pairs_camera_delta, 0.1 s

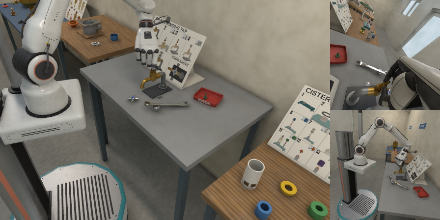R -63 -203 1195, -2 81 59, 13 58 -80, 3, tips 22 46 155, 26 78 157, 9 62 90, -14 58 81, -31 59 73. Base. Camera 1570, 4 -78 -62

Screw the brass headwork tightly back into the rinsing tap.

position x=-1 y=-1 z=+2 rotation rx=-1.0 ry=+20.0 rz=+16.6 grip=-3 thumb thumb_x=+4 thumb_y=+10 thumb_z=-4 index index_x=+1 index_y=-7 index_z=-4 middle middle_x=+0 middle_y=+2 middle_z=-1 ring ring_x=+0 ring_y=+2 ring_z=-1 little little_x=+0 little_y=+1 little_z=-1 | base forward=+0 left=+0 turn_left=+0.0
